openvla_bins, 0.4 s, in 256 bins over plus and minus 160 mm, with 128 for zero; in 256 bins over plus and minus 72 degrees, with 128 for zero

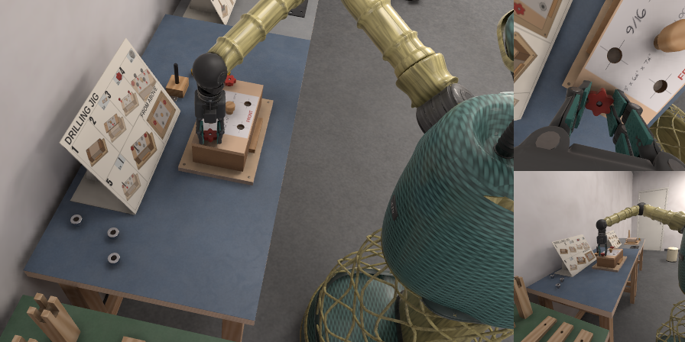R -134 -108 1315, -8 61 79, 99 -1 10, 38. Base. Camera 1115, 7 -61 -79

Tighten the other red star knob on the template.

128 128 128 128 128 128 109 128 128 128
